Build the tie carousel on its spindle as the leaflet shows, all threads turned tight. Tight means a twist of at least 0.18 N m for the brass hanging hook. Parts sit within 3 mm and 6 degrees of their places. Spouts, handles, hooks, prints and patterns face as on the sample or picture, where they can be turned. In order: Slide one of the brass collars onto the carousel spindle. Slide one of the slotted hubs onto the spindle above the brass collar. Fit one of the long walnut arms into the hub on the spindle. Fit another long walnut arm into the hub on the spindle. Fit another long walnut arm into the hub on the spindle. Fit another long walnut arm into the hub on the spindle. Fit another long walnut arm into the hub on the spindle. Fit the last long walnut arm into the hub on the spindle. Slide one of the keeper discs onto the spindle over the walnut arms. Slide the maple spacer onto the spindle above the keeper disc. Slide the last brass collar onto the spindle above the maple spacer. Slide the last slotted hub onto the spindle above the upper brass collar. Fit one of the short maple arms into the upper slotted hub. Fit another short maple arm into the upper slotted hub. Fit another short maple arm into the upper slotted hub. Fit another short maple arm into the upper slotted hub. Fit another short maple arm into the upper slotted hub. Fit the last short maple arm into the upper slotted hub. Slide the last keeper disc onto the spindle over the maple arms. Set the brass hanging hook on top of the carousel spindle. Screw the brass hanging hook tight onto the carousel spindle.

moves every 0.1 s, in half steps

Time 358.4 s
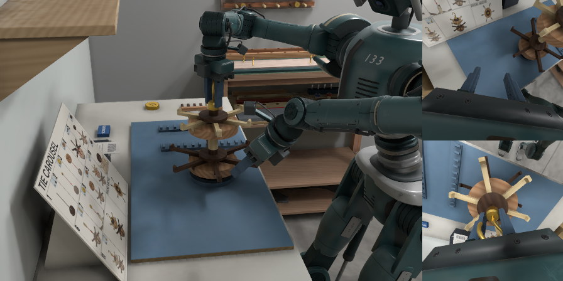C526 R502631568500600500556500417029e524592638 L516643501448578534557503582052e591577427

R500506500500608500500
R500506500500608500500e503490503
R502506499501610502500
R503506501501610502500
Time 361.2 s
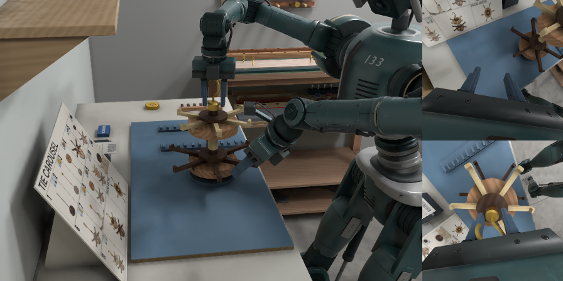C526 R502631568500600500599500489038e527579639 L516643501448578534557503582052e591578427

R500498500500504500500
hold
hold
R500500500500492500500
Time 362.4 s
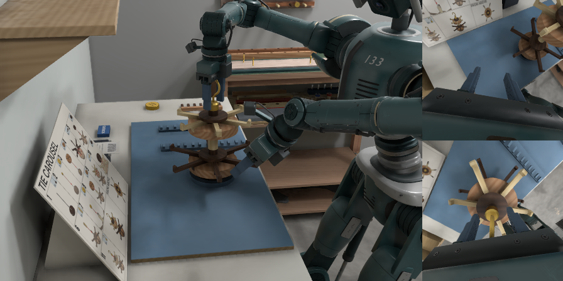C526 R502631568500600500550500587061e526584639 L516643501448578534557503582052e591578427

R500500500500390500500
R500500500500392500500
R500502500500392500500
R500500500500392500500
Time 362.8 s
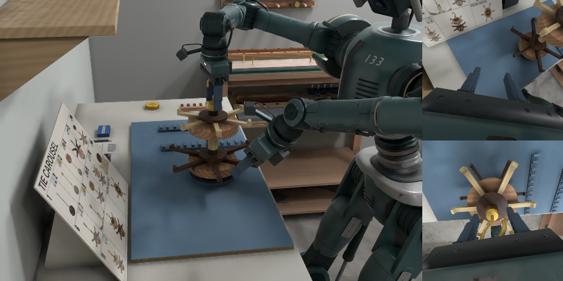C526 R502631568499600499463500593061e526586639 L516643501448578534557503582052e591578427

R500500500500392500500
R500500500502390499500e498502496
R500500500502392499500
R500500500499392498500
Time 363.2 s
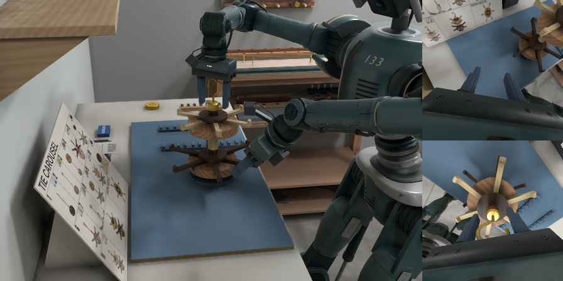C526 R502631568500600500408500539061e525587639 L516643501448578534557503582052e591578427

R500500500499392498500
R500500500500392500500
R500500500500392500500
R500500500500390500500
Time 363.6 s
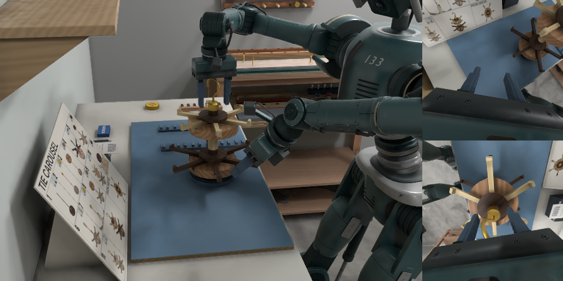C526 R502631568500600500408500461061e525589639 L516643501448578534557503582052e591578427

R500500500500392500500e500502500
R500502500500392500500
R500500500500392500500
R500500500500398500500
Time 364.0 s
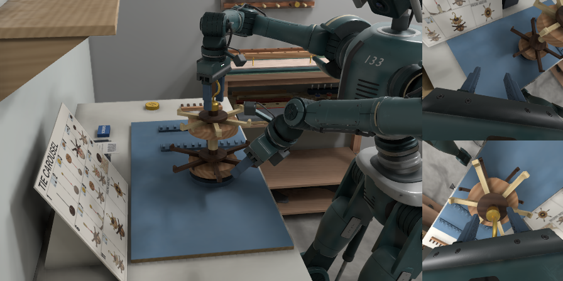C526 R502631568499600499463499407061e525591639 L516643501448578534557503582052e591578427

R500500500500436500500
hold
hold
hold
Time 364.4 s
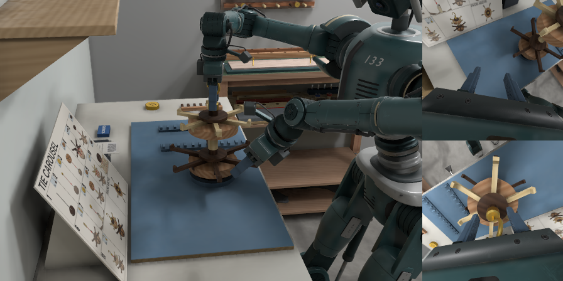C526 R502631568499600499491499400061e524591639 L516643501448578534557503582052e591578427

R500500500500456500500
R500500500502412499500
R500500500502392499500e498500496
R499500498500392500500
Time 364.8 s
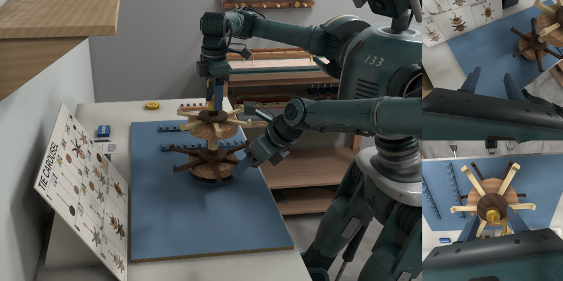C526 R502631568500600500541500409061e524592638 L516643501448578534557503582052e591578427

R500500500499394498500
R500500500499398498500
R500500500500434500500
hold
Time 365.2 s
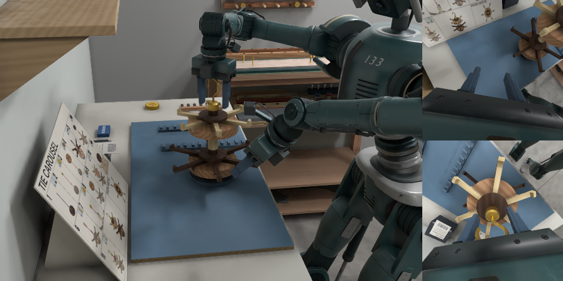C526 R502631568500600499589500454061e524593638 L516643501448578534557503582052e591578427

hold
R500500500500500500460
R500500500500500500460
R500500500500500500460
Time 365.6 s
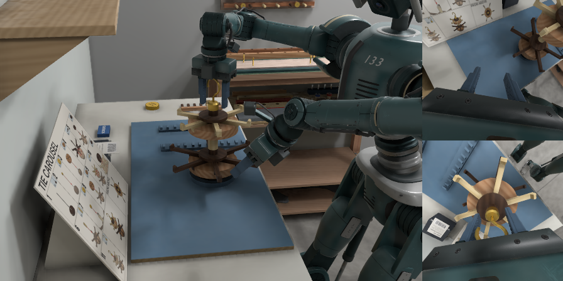C526 R502631568500600500589500455054e524593638 L516643501448578534557503582052e591578427

R500500500500500500460
R500500500500500500490
R502500499500500500490
R502500499500508500490
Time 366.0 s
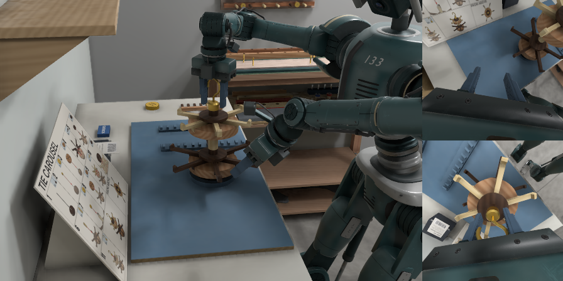C526 R502631568500600499589500455046e524593638 L516643501448578534557503582052e591578427

R502502499500544500500
R500502500500582500500
R500502500500600500500e501492502
R500504500500604500500
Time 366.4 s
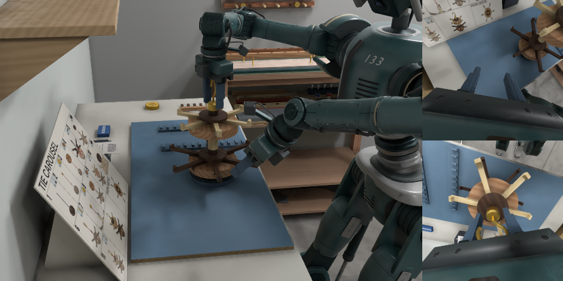C526 R502631568500600500549500413046e524593638 L516643501448578534557503582052e591578427

R502504499500608500500
R502504499500608500500
R499506498500606500500e503490501
R499506498498606501500
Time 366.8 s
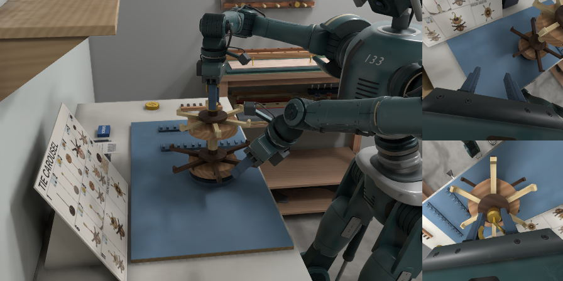C526 R502632568500600500473500404036e524591638 L516644501448578534557503582052e591578427

R498502501499606503464
R500500500500582500500
R500500500500540500500
hold
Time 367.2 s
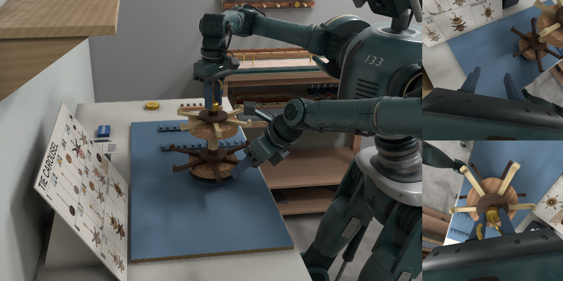C526 R502632568500600499433499426029e525590639 L516643501448578534557503582052e591578427

hold
R500502500500516500500
R500506500500532500500
R500508500500540500500
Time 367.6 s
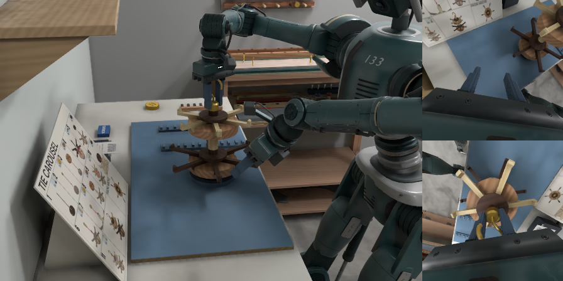C526 R501632568500600499423499437029e525590639 L516643501448578534557503582052e591578427

R500510500500540500500
R500512500500540500500
R500516500500542500500
R501516502500554500500
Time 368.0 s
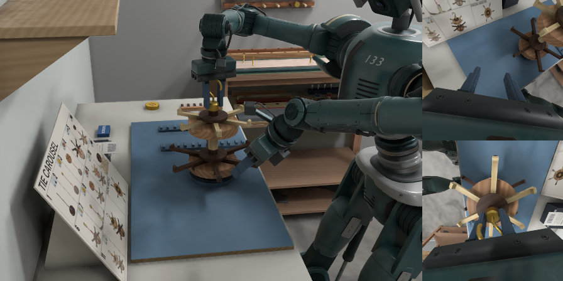C526 R501632568500600499407499464029e525590639 L517643501448578534557503582052e591578427

R501518502500568500500
R500518500500570500500
R500518500500562500500
R500520500500552500500e502500504
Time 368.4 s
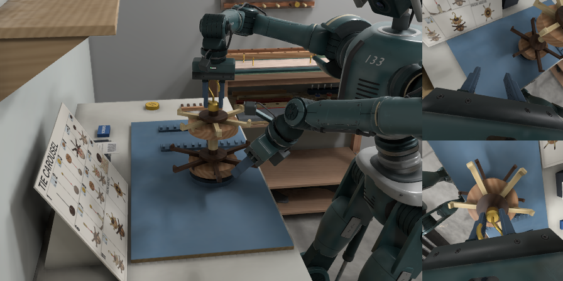C526 R501632568499600499401499510029e525590639 L517643501448578534557503582052e591578427

R501520502500544500500e503500507
R501522502500538500500e502502504
R500522500500534500500
R500524500500530500500
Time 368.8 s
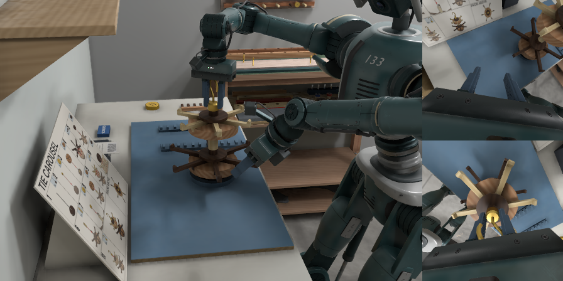C526 R501632568499600499407500536029e525588639 L517643501448578534557503582052e591578427

R500524500500524500500
R501522502500522500500
R501522502500520500500
R501522502500514500500
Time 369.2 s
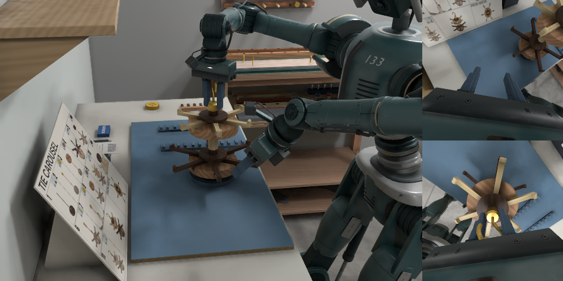C526 R501632568499600499412500548029e525588639 L517643501448578534557503582052e591578427

R500522500500510500500
R500522500500508500500
R501522502500508500500
R501522502500508500500
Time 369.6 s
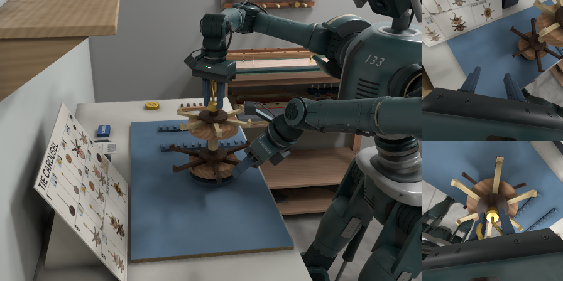C526 R501632568499600499415500553029e525588639 L517643501448578534557503582052e591578427

R501522502500508500500
R500522500500508500500
R500522500500508500500
R501522502500508500500
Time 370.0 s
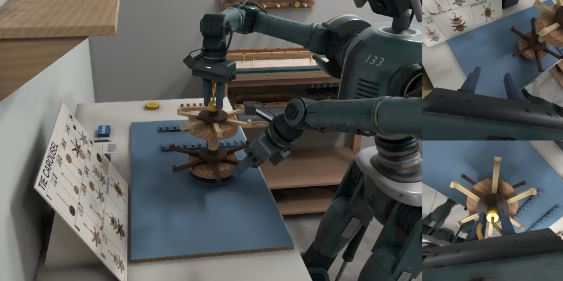C526 R501632568499600499418500557029e525588639 L517643501448578534557503582052e591578427

R501522502500508500500
R500522500500510500500
hold
R501522502500506500500
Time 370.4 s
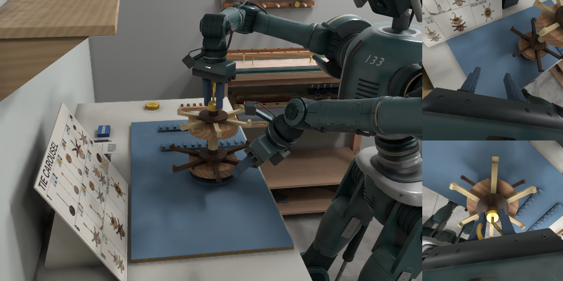C526 R501632568499600499420500560029e525588639 L517643501448578534557503582052e591578427

hold
R497502499500500500500
hold
hold
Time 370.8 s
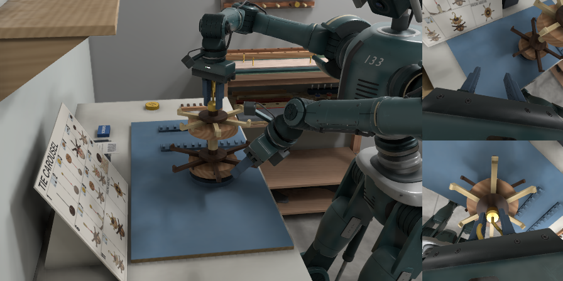C526 R501632568500600500421500561029e525588639 L516643501448578534557503582052e591578427

R500502500
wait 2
R500498500
R500496500500498500533
hold
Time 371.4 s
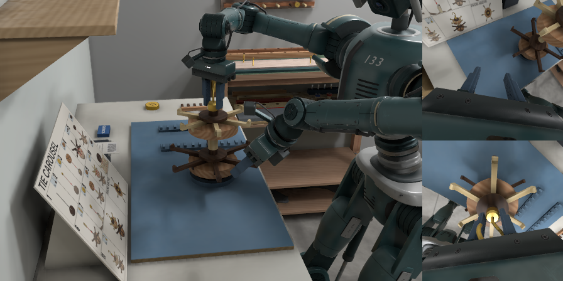C526 R501632568500600499420500560036e525588639 L516643501448578534557503582052e591578427

hold
hold
R500500500
hold
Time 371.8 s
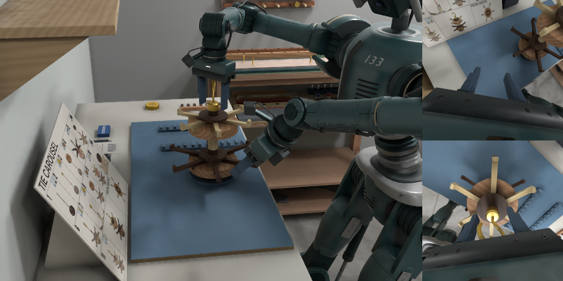C526 R501631568499600499420500560062e525588639 L516643501448578534557503582052e591578427

R500498500
R500484500
R500466500
R500440500
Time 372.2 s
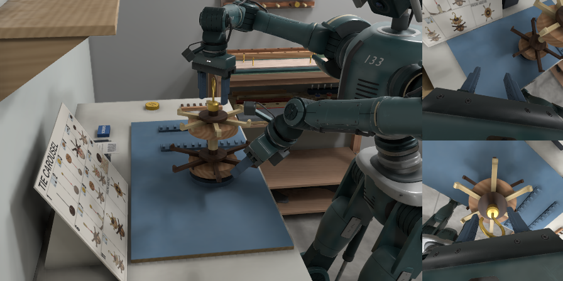C526 R501628568499600499420500560062e525586638 L516643501448578534557503582052e591578427

R500418500
R501400502e512436488
R500400509e525416493
R503420540e538432521
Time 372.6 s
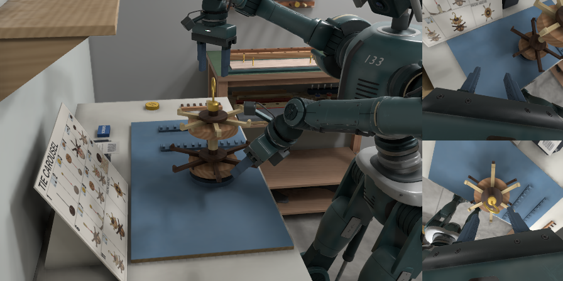C526 R501606569499600499420500560062e528574636 L516643501448578534557503582052e591578427

R505448575500502500500e545464552
R507476600e545494572
R506490607e547508576
R508498606e550514574
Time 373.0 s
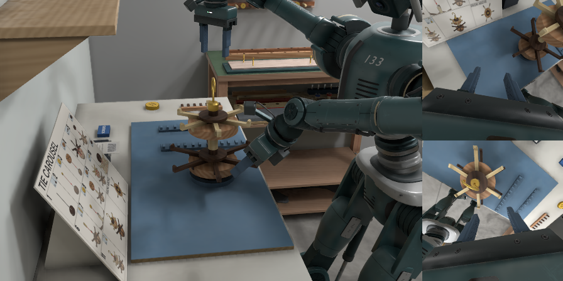C526 R503601590499600499421500561062e538570650 L516643501448578534557503582052e591578427

R508498602e549518566
R505498585e540518550
R503500562
R502500534
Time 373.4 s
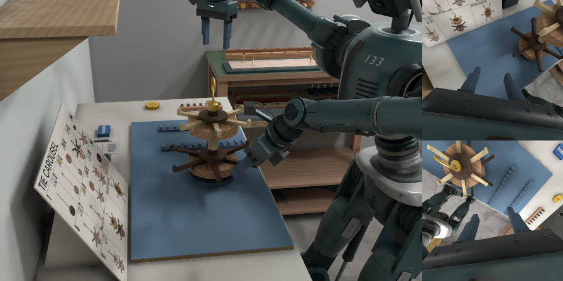C526 R504601607499600499421500561062e546574662 L516643501448578534557503582052e591578427

hold
hold
hold
hold
